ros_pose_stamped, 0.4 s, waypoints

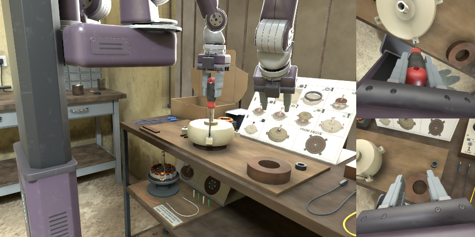R 388 -293 221, 58 28 -76, 45 -89 2, 46. L 355 -75 228, 0 1 -100, 31 -95 -1, 32. Base. Camera -242 -705 352, 57 78 -24, 81 -59 1
right_pose: {position: {x: 0.3877, y: -0.2930, z: 0.2209}, orientation: {x: -0.912, y: -0.220, z: -0.338, w: 0.073}}
right_gripper: {position: 0.0460}
left_pose: {position: {x: 0.3549, y: -0.0753, z: 0.2280}, orientation: {x: -0.988, y: -0.157, z: 0.000, w: 0.005}}
left_gripper: {position: 0.0322}
base: {forward: 0.0000, left: 0.0000, turn_left: 0.000}

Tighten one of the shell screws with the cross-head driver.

right_pose: {position: {x: 0.3877, y: -0.2943, z: 0.2202}, orientation: {x: -0.912, y: -0.220, z: -0.338, w: 0.071}}
left_pose: {position: {x: 0.3560, y: -0.0755, z: 0.2311}, orientation: {x: -0.966, y: -0.259, z: 0.002, w: 0.005}}
left_gripper: {position: 0.0225}
base: {forward: 0.0001, left: 0.0001, turn_left: 0.000}
